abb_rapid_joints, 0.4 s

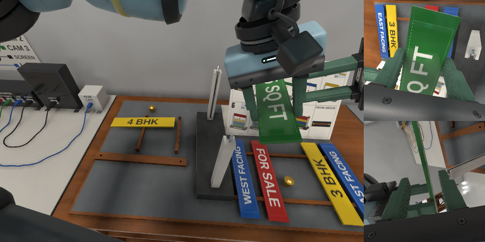R joints 91 46 -38 103 -60 74 -127, 495 -131 384, 0 91 -42, 0 -42 -91, 40. L joints 144 14 -94 95 -58 67 79, 433 -78 367, -1 -41 -91, 0 91 -41, 54. Torso joints 413. Base. Head 15 46. Camera 188 21 560, 67 18 -72, 26 -97 0
T_ROB_R: MoveAbsJ [90.7,45.9,-38.1,102.6,-60.4,73.8,-127.5], vmax, fine, tool0;
T_ROB_R: g_MoveTo 40.4;
T_ROB_L: MoveAbsJ [143.8,14.4,-93.8,94.9,-57.8,67.1,78.6], vmax, fine, tool0;
T_ROB_L: g_MoveTo 54.0;
Set_torso [412.7];
Set_base [0.0,0.0,0.0];
Set_head [15.0,46.0];

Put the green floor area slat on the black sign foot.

T_ROB_R: MoveAbsJ [90.4,45.7,-38.5,103.3,-61.1,73.1,-127.0], vmax, fine, tool0;
T_ROB_L: MoveAbsJ [143.8,14.5,-93.8,95.0,-58.0,66.8,78.8], vmax, fine, tool0;
T_ROB_L: g_MoveTo 44.1;
Set_base [0.0,-0.1,0.0];
